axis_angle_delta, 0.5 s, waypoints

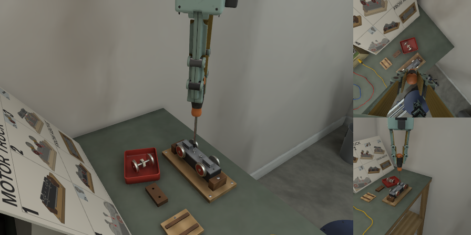R 657 -443 242, 1 -2 -100, -76 -65 0, 32. Camera 977 -64 477, -48 -69 -54, -82 57 0

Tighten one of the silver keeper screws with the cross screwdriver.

position: -0.1 0.1 -1.1; rotation: -0.02 -0.12 -0.99 4.5; gripper: 0.0
